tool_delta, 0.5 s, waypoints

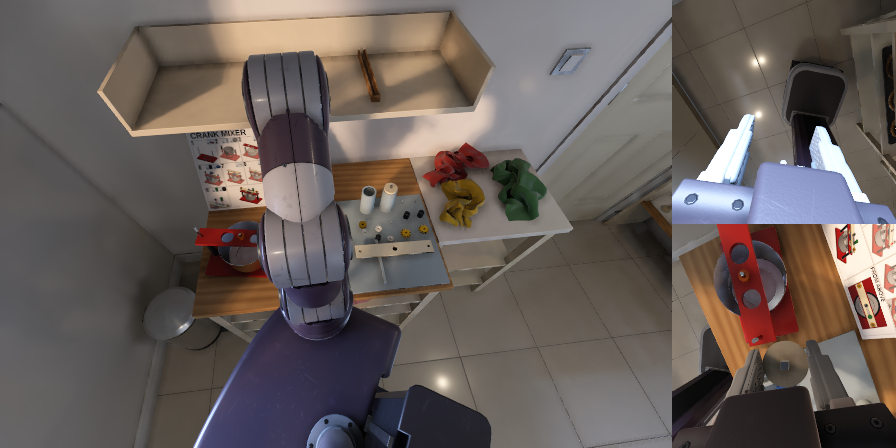R -154 592 478, -32 95 0, 10 3 100, 46. L -393 606 -171, 0 100 0, 40 0 92, 60. Base. Head -67 58. Camera 899, 0 85 53, 100 0 0

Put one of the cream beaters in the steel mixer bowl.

R582439537523515441490 L500500500500500500500 B500500500 E501500
